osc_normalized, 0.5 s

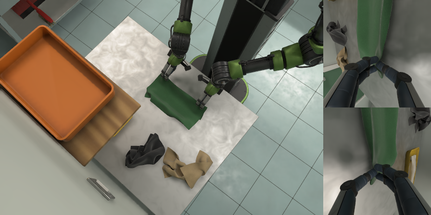R 318 -131 867, 64 0 -77, 77 0 64, 0, tips 0 -9 145, 12 2 146, -12 2 146. L 316 85 867, 64 0 -77, -77 0 -64, 0, tips 0 6 146, 12 -5 147, -12 -5 147. Base. Camera 729 210 2141, -21 -19 -96, -66 75 0

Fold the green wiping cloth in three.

[-0.108, 0.003, -0.085, 0.001, -0.027, 0.003, 1.00, 0.000, 0.000, 0.000, 0.000, 0.000, 0.000, 0.000, 0.000, 0.000, -0.101, -0.002, -0.080, 0.001, -0.041, -0.004, 1.00, 0.000, 0.000, 0.000, 0.000, 0.000, 0.000, 0.000, 0.000, 0.000, 0.000, 0.000, 0.000]
